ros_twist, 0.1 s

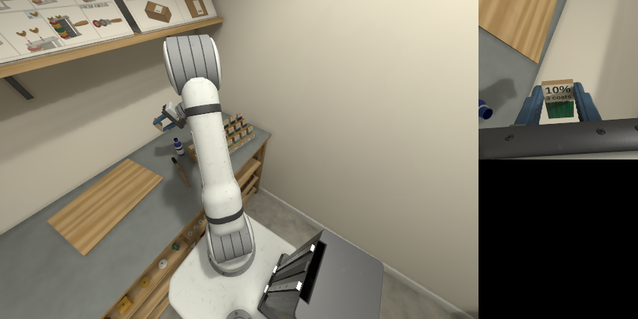R 604 -192 1114, 65 59 -48, 32 36 88, 39. Base. Camera -32 86 1574, 37 -53 -76, -82 -57 0

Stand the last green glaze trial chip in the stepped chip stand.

twist: {linear: {x: -0.099, y: -0.246, z: 0.021}, angular: {x: 1.30, y: 0.35, z: -1.47}}
gripper: {position: 0.029}
cmd_vel: {linear: {x: 0.000, y: 0.000}, angular: {z: 0.00}}
